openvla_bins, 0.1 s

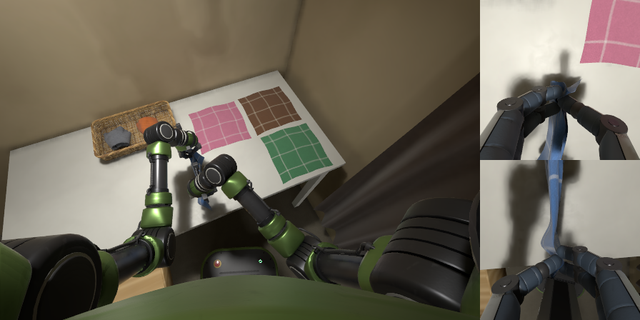R -134 123 801, -6 31 95, 92 -35 17, 0, tips 0 -7 142, 12 5 145, -12 5 145. L -213 -30 918, -6 35 94, 92 -35 19, 0, tips 0 6 143, 12 -6 145, -12 -6 145. Base. Head -3 62. Camera 1724, 0 -47 -88

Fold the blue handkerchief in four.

130 128 131 126 126 128 0 128 128 128 128 128 128 128 128 128 132 128 131 126 126 128 0 128 128 128 128 128 128 128 128 128 128 128 128 128 128
